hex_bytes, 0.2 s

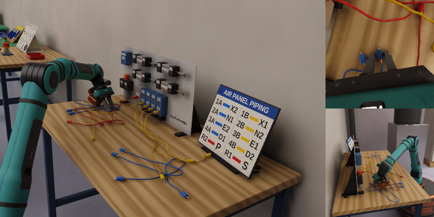R -258 600 1705, 46 84 -29, -53 0 -85, 26. Base. Camera 617, 2 32 95, 100 -5 0

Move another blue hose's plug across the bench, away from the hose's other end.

800800800809803806F5A800800800
